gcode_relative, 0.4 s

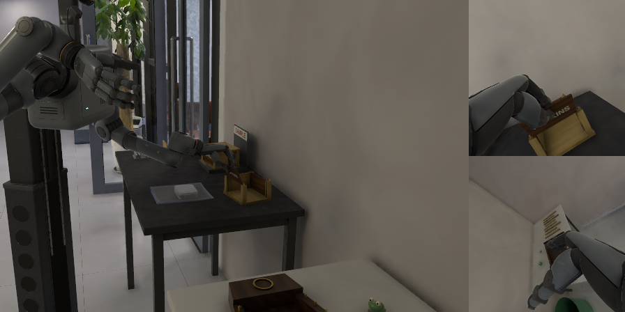R 409 -372 1351, 86 44 -27, 31 -86 -40, 96, tips 17 -13 122, 29 106 123, 6 107 125, -18 107 121. L 512 293 951, 55 9 -83, -70 -50 -51, 0, tips 17 -38 123, 24 -53 125, 6 -53 124, -13 -51 121. Base. Camera 818 -1359 1460, -17 95 -26, 98 18 2

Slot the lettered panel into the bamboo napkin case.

T2 G91 G1 X10.4 Y7.9 Z-1.5 A-8.1 B9.8 C-0.5 S0.0
